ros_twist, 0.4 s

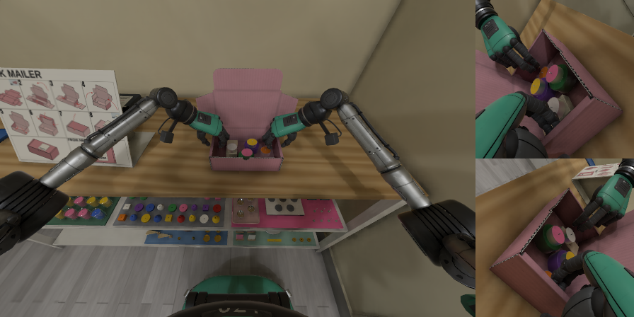R 552 -140 45, 26 0 -97, 1 100 0, 31, tips 14 24 124, 23 70 125, 7 70 125, -10 41 59, -22 40 54. L 557 84 48, 27 0 -96, 1 100 0, 30, tips 15 -24 124, 23 -69 125, 7 -69 125, -10 -41 59, -22 -40 54. Base. Head 0 41. Camera 139 0 440, 66 0 -75, 0 -100 0

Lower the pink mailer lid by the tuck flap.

right_twist: {linear: {x: -0.001, y: 0.000, z: 0.006}, angular: {x: 0.00, y: 0.00, z: 0.00}}
right_gripper: {position: 0.032}
right_thumb: {thumb_x: 0.000, thumb_y: 0.000, thumb_z: 0.000}
right_index: {index_x: 0.000, index_y: 0.000, index_z: 0.000}
right_middle: {middle_x: -0.001, middle_y: -0.002, middle_z: 0.002}
right_ring: {ring_x: 0.000, ring_y: -0.003, ring_z: 0.010}
right_little: {little_x: 0.002, little_y: -0.001, little_z: 0.007}
left_twist: {linear: {x: -0.002, y: 0.000, z: 0.006}, angular: {x: 0.00, y: 0.00, z: 0.00}}
left_gripper: {position: 0.033}
left_thumb: {thumb_x: -0.001, thumb_y: -0.002, thumb_z: 0.002}
left_index: {index_x: 0.002, index_y: -0.001, index_z: 0.000}
left_middle: {middle_x: 0.000, middle_y: 0.000, middle_z: 0.000}
left_ring: {ring_x: 0.000, ring_y: 0.003, ring_z: 0.009}
left_little: {little_x: -0.001, little_y: 0.000, little_z: 0.009}
cmd_vel: {linear: {x: 0.000, y: 0.000}, angular: {z: 0.000}}
head: {pan: 0.00, tilt: 0.00}
